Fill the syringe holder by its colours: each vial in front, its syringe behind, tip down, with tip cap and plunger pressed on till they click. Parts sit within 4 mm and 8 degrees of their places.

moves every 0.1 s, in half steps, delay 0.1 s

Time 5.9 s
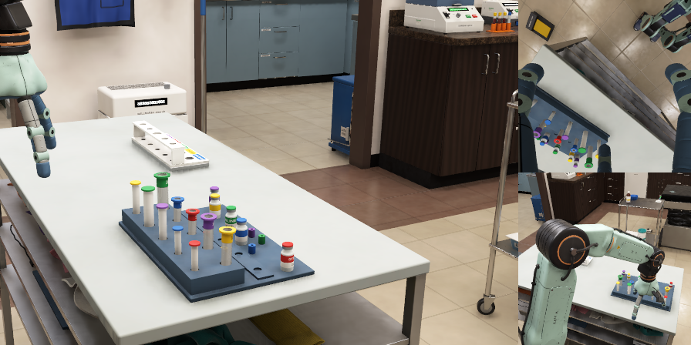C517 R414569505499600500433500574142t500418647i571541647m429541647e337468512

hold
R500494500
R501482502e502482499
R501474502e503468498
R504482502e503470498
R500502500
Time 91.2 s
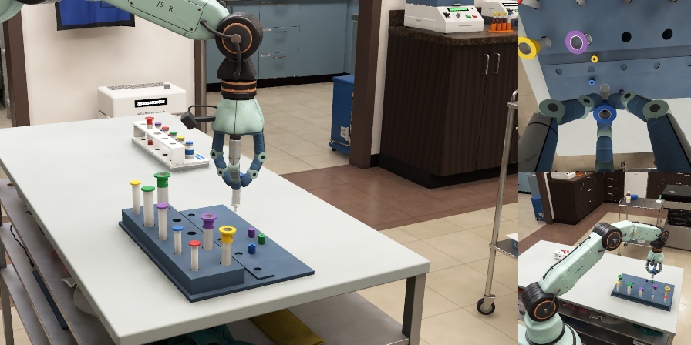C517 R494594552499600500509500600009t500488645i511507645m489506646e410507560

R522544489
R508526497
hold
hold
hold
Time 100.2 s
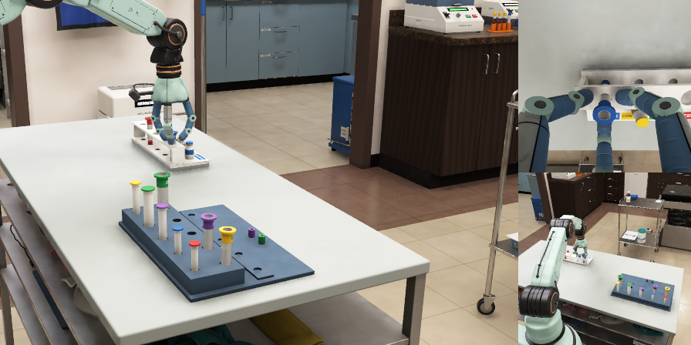C517 R449608680504600500505500600031t500476646i520512646m479511646e389514623

Ri501500500
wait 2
R500474500t500498500i502501501m498502500
R502448493
R508436464i502501500
R517440433
R524462411
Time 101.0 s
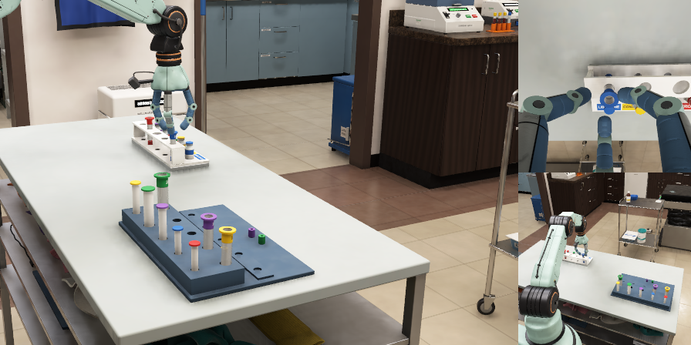C517 R450599677504600500505500600037t500474647i523513647m477513647e388508620

R529484397498502501500
R529498394
R529502394
R528502390498502501500
R527502391
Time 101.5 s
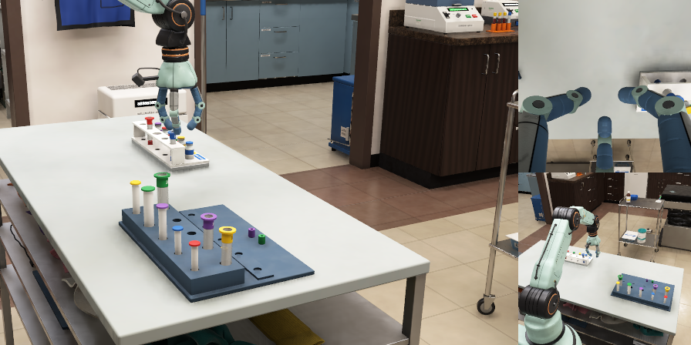C517 R457594650503600500505500600037t500473647i523513647m477514647e390495605

R529502394
R529504394
R529502391500502500500
R529502391
R529502394498502501500
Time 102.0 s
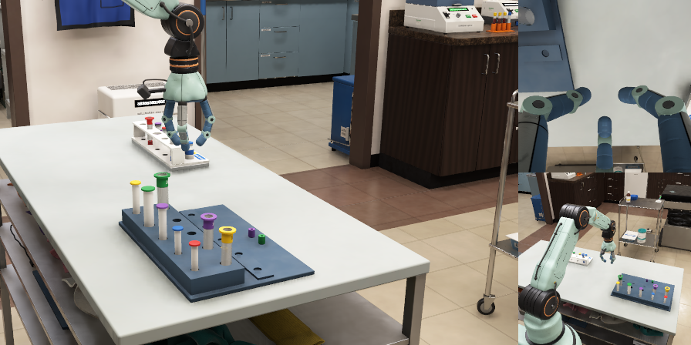C517 R464595619503600500507500600037t500473647i523513647m477514647e393490591

R529504394
R528504393
R528502393
R528502393498502501500
R528504393
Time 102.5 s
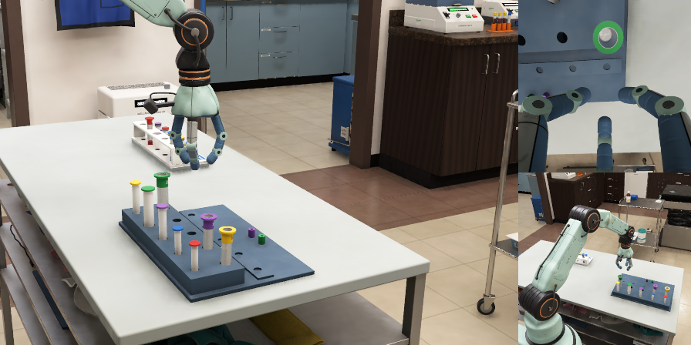C517 R472595590502600500508500600037t500473647i523513647m477514647e397490578

R528504393
R529502391500500500500
R528502393
R526504394498502501500
R529504394
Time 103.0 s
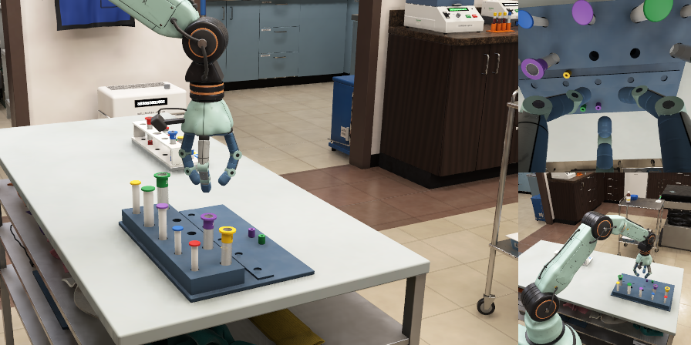C517 R480596560501600500508500600037t500473647i523513647m477514647e402495564

R529504394
R527502395500502500500
R527502401
R521504420
R514502448
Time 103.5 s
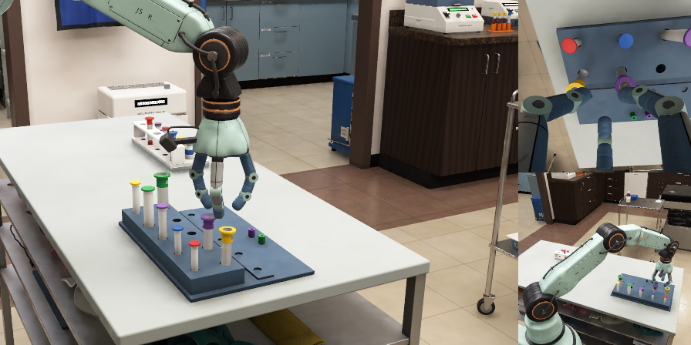C517 R487597531500600500510500600037t500473647i523513647m477514647e408506549

R507500472
hold
hold
hold
hold
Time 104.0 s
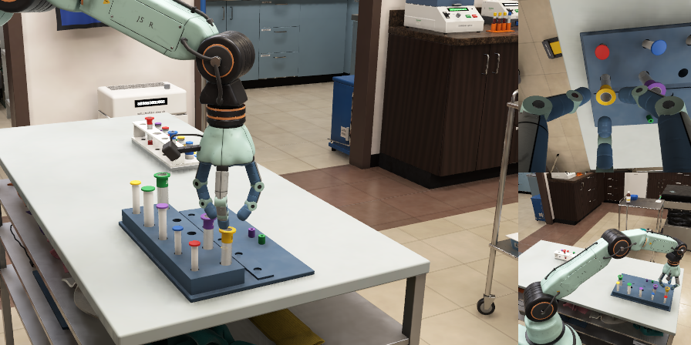C517 R489597524500600500510500599037t500473647i523513647m477514647e409509546

R501518502500500503500
R502536503
R502542503498500504500
R501536502498500504500t500507500i495497500m506496500
R501524502t500513500i490494500m511493500
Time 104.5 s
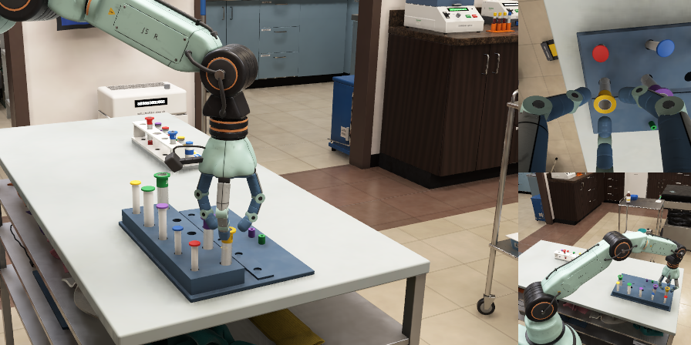C517 R489603524498600499510501600037t500473647i523513647m477514647e411513546

R500510500498500501500i490494500
Rt500505498i494497498m507496497
R500502500t500502500i496498500m503499500
Rt500506498i494496497m507496497
R500500500t500512495i487493493m514492493
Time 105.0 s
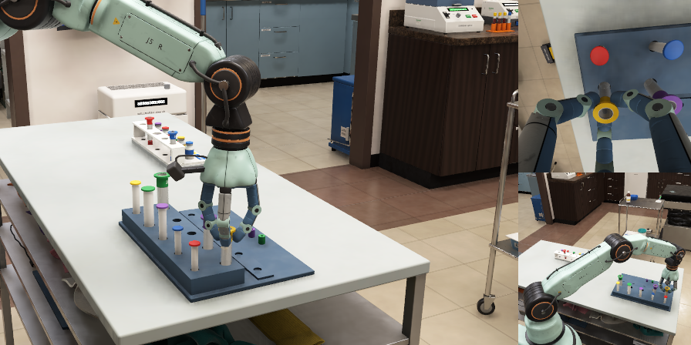C517 R490607524497600498510502599015t500485646i514508646m486508647e412516546

Rt500515492i482490489m519489488
Rt500511494i485492492m515491491
Rt500510495i487493493m513492492
Rt500509495i488493493
Rm512492493
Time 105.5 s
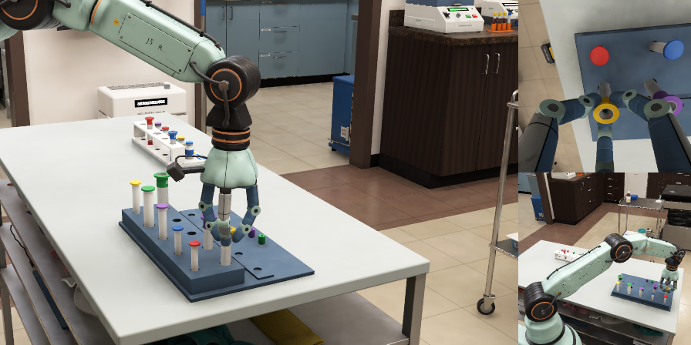C517 R490607524497600498510502599012t500487646i513507646m488507646e412516546

Ri487493493
R500496500t500512494i484492491m515491491
R500474500t500514493i482491490m517490489
R500446500i482491489m517489489
R499420508
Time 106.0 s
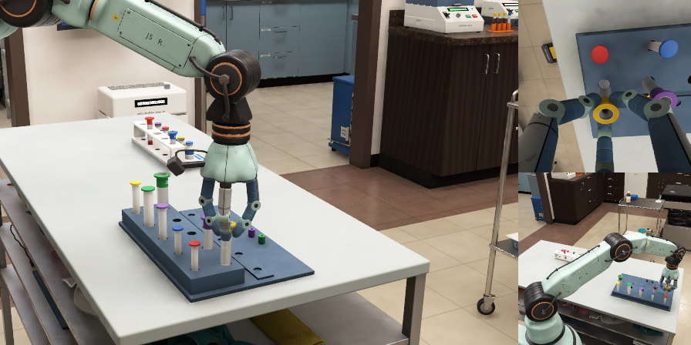C517 R490603524497600498510502599012t500487646i513507646m488507646e412515546

R497412520501502502500t500513493
R498434521500514500500i483491490m517490489
R499464518500528500500
R498486514500534500500
R500492510502536499500
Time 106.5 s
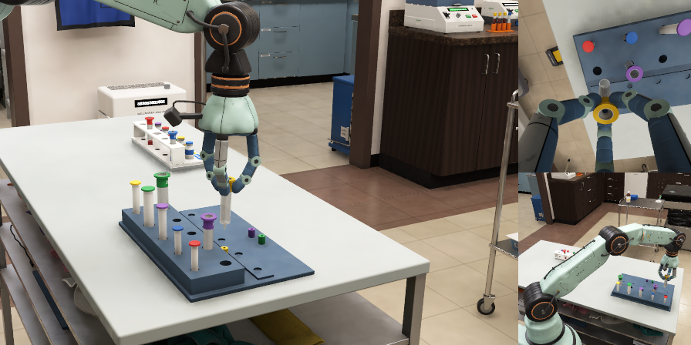C517 R489586529497600499524502597011t500487646i513507646m488507646e408507548

R500494510502538499500
R498494511500538500500
R498494514500536500500
R499494516500536500500
R499496516500538500500
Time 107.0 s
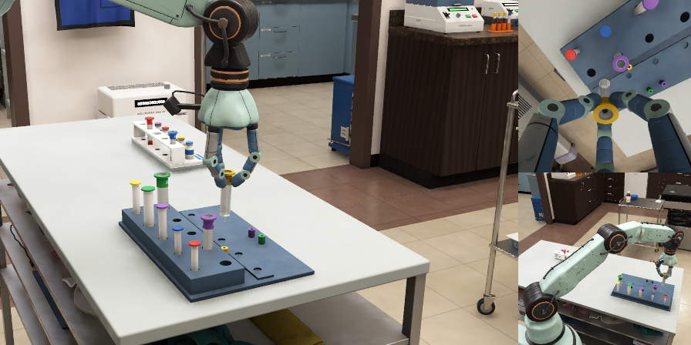C517 R489584532497600500556502583011t500487646i513507646m488507646e407505550

R499496516500538500500
R497496517500536497500
R497498517500536497500
R497498517500536500500
R499500516500536500500
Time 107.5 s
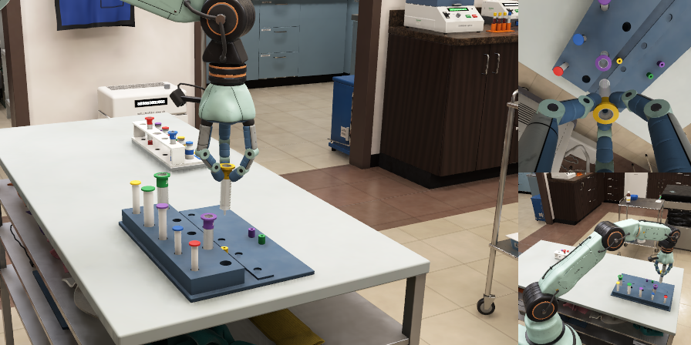C517 R488583536498600500582501558011t500487646i513507646m488507646e406502552

R499502516500538500500
R499502513500538500500
R498502511499536498500
R498504511500536497500
R498504511502538499500
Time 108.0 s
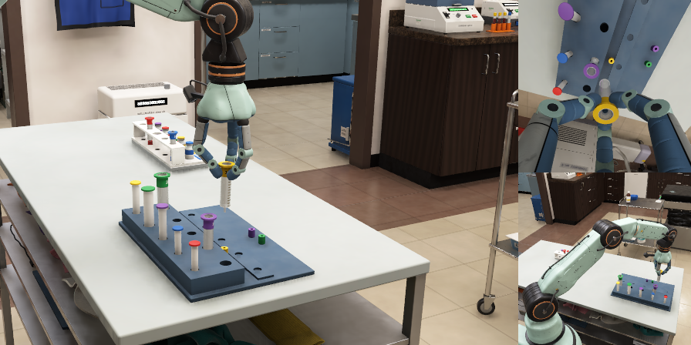C517 R488584540499600500597501525011t500487646i513507646m488507646e406501554

R500506510500536500500
R499524518500528500500
R497544527500520500500
R497552520
R499546508
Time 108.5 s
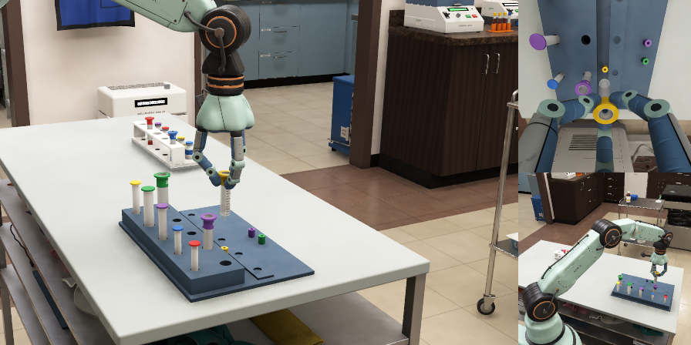C517 R487591545499600500600501499011t500487646i513507646m488507646e406501556

R501526502
R500510500
hold
Rm517489489
R500502500
R498514501498500497500
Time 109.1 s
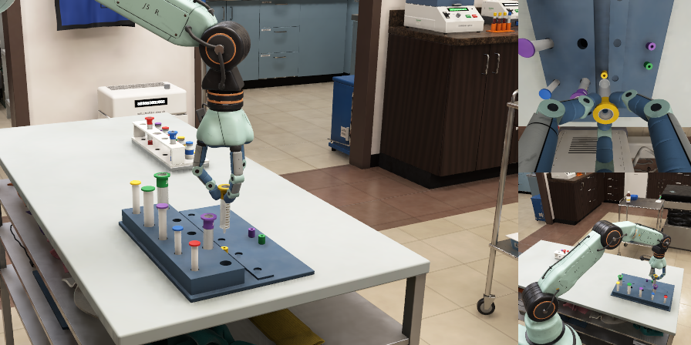C517 R487596546500600500600500499011t500487646i513507646m488507646e407503557

R496528501496500495500
R498530501
R500526500499502498500
R500520500
R500514500
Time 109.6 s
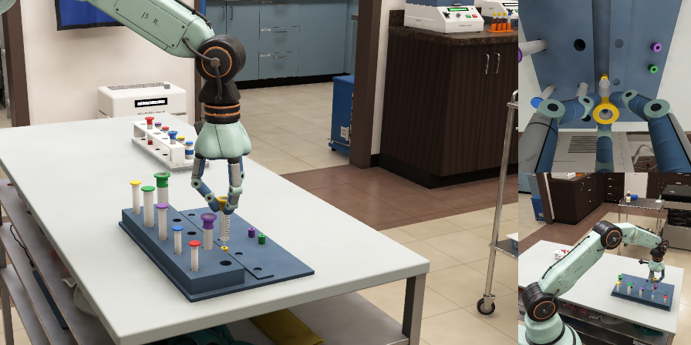C517 R487602546502600498600498499011t500487646i513507646m488507646e408504557

R500508500
hold
hold
hold
R499512498t500521488i474486481m526484480
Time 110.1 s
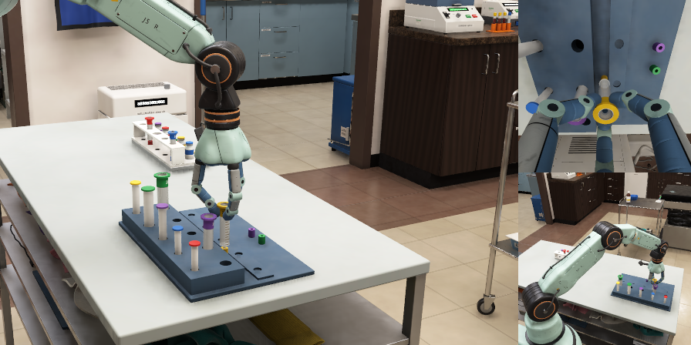C517 R487604546502600498600498498011t500487646i513507646m488507646e408504557

R499524498t500528481i465481470m534479468
R500528500t500529480i465481469m535479467
R498534501
R498534501i466480470m535480468
hold
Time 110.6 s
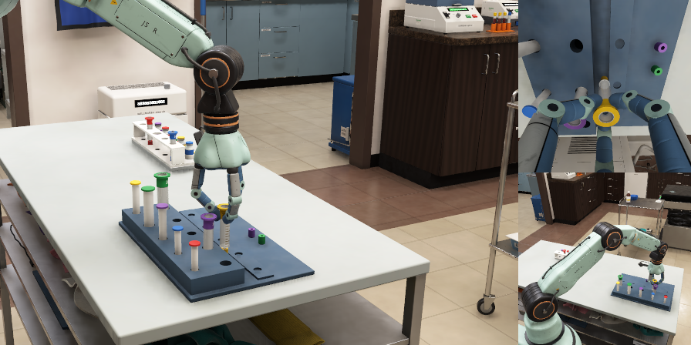C517 R487606546503600498600497498010t500489645i512508644m488506645e409505557

hold
R500512500t500524485i471482477m531482475
R500494500t500521488i474484481m528484479
R501474502t500519489i476486483m525485482
R501454502t500518490i478487485m523487484
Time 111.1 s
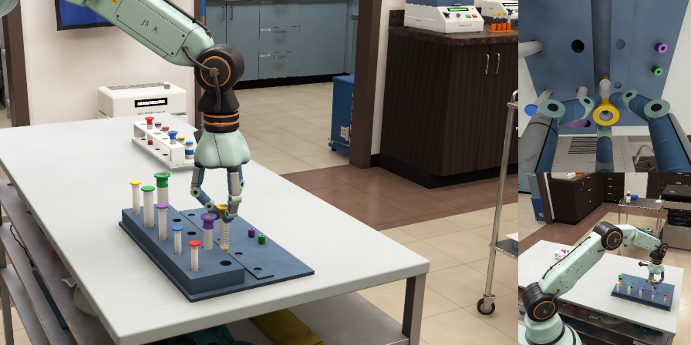C517 R487605546502600498600498498010t500488645i512507645m488507646e408505557

R500452500t500517491i479488487m522488486
R499464498t500516491i480489487m521488486
R500482500t500516492i480489488m520488487
Rt500515492i481490488m519489488
hold
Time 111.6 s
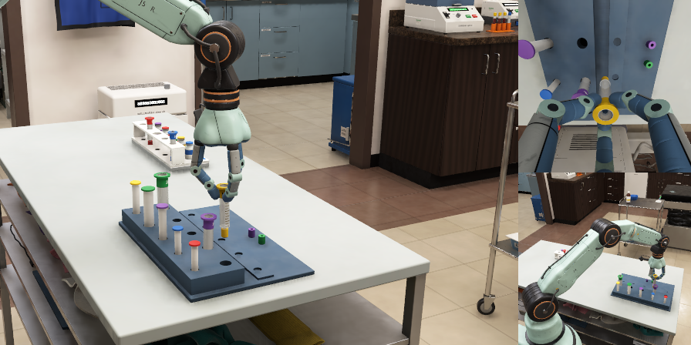C517 R487596546502600498600498498011t500487646i513507645m488507646e406501557

Ri482490489m518489488
R500498503
R494490522i482491489m518489489
R484482546
R477478574
R471478593500498500500
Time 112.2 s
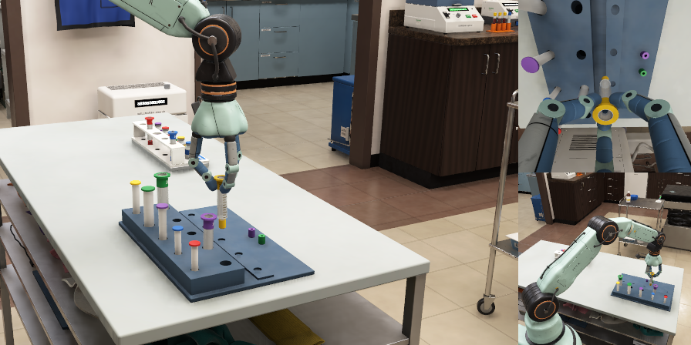C517 R485593553502600498600498498011t500487646i512508645m488507646e404498560

R467480601500496500500
R467482604501492502500
R468484605501488502500
R468486605501484502500
R467486606501484502500
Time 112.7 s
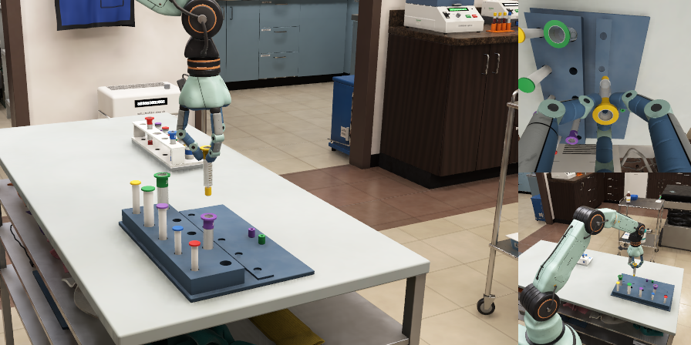C517 R476588581502600498600498506011t500487646i512508645m488507646e397489573

R467486604501484502500
R467486604501486502500
R467486604500488500500
R468488605500488500500
R468488605501490502500
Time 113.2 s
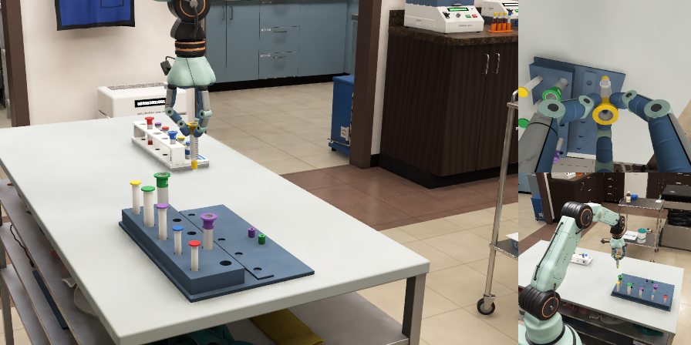C517 R467584610502600498598498519011t500487646i512508645m488507646e391486585

R467488604501490502500
R467488604501490502500
R469490602501488502500
R468490605501488502500
R467492604500486500500
